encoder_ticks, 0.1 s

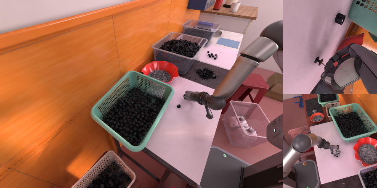R joints 136 -5 36 119 73 70 -102, 463 -80 27, 16 -80 -57, 95 28 -12, 0, tips 15 33 90, 16 42 91, 6 37 53, -8 36 47. Torso joints 562. Camera 410 498 556, 40 -58 -71, -82 -57 0
3592,1989,2453,3404,2883,2847,885,0,15,33,90,16,42,91,6,37,53,-8,36,47,562

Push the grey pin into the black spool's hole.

3568,1916,2446,3366,2911,2909,842,0,16,38,87,17,37,88,6,37,53,-8,36,47,562
